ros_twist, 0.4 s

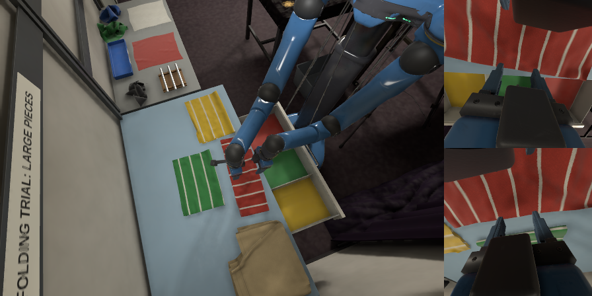R 681 -82 862, 0 0 -100, 56 83 0, 60. L 586 -18 859, 17 -12 -98, -57 -82 0, 60. Base. Camera 923 109 1826, -28 -30 -91, -67 74 -4

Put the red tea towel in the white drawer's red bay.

right_twist: {linear: {x: 0.001, y: -0.003, z: -0.047}, angular: {x: 0.00, y: 0.00, z: 0.00}}
right_gripper: {position: 0.060}
left_twist: {linear: {x: 0.006, y: -0.003, z: -0.040}, angular: {x: 0.00, y: 0.00, z: 0.00}}
left_gripper: {position: 0.060}
cmd_vel: {linear: {x: 0.000, y: 0.000}, angular: {z: 0.000}}
